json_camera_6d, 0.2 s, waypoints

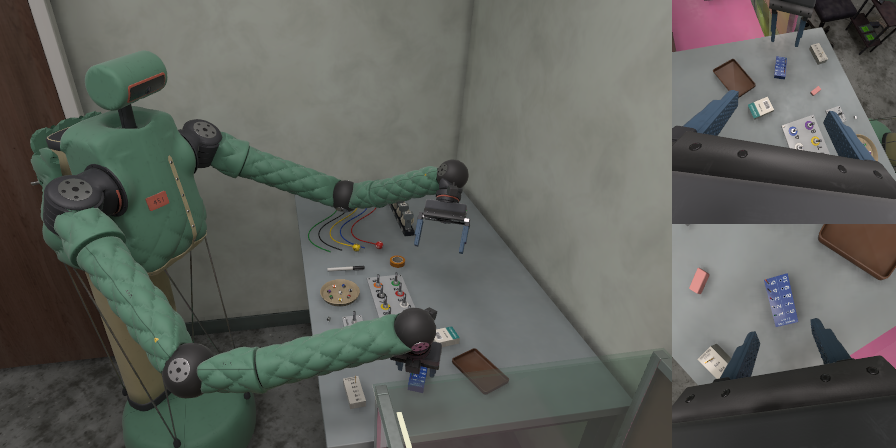R 195 351 1160, 14 63 77, 95 13 -28, 66. L 281 58 1305, -23 94 -23, -93 -15 34, 110. Camera 988, -3 -86 -51
{"right": {"position": [0.195, 0.351, 1.160], "rotation": [0.276, -0.768, 0.578, 0.950, 0.129, -0.283], "gripper": 0.066}, "left": {"position": [0.281, 0.058, 1.305], "rotation": [-0.286, -0.294, -0.912, -0.929, -0.147, 0.338], "gripper": 0.110}}

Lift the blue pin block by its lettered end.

{"right": {"position": [0.198, 0.359, 1.168], "rotation": [0.264, -0.769, 0.583, 0.956, 0.129, -0.263], "gripper": 0.066}, "left": {"position": [0.282, 0.067, 1.297], "rotation": [-0.296, -0.289, -0.910, -0.924, -0.153, 0.349], "gripper": 0.110}}
